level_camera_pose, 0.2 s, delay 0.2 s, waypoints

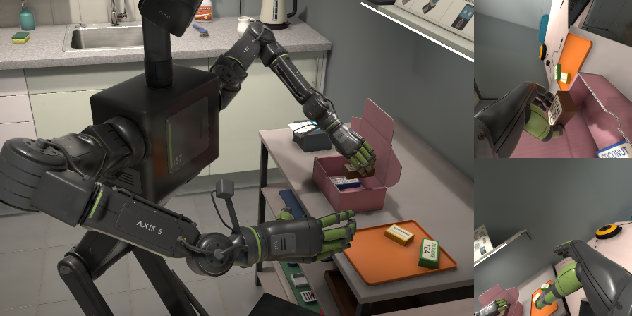R 151 529 742, 49 23 84, 87 -21 -45, 96, tips 15 -12 123, 21 106 124, 4 106 125, -13 107 122, -28 104 102. L 381 770 1323, 62 78 6, -23 11 97, 45, tips 15 -15 124, 21 -74 125, 4 -76 125, -12 -70 122, -27 -72 109. Base. Camera 897, 1 49 87, 100 -2 0
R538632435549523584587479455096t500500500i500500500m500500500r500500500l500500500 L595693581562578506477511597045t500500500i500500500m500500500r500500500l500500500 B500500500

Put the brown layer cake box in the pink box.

L596694587562578506476511597030t500492499i500504499m500503499r500499500
